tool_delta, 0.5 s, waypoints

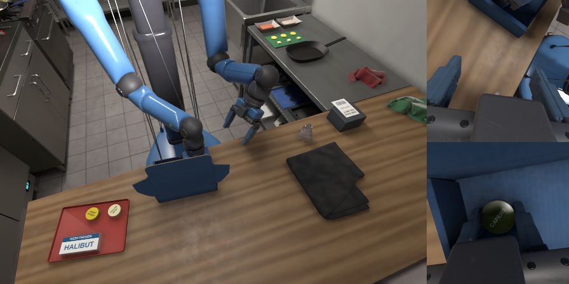R -70 751 384, 8 94 -33, -97 0 -23, 42. L 68 621 500, -41 86 -32, -61 0 79, 94. Base. Camera 1553, -2 80 59, 100 3 0

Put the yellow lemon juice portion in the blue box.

R501500483500500500510 L500500500 B500500500
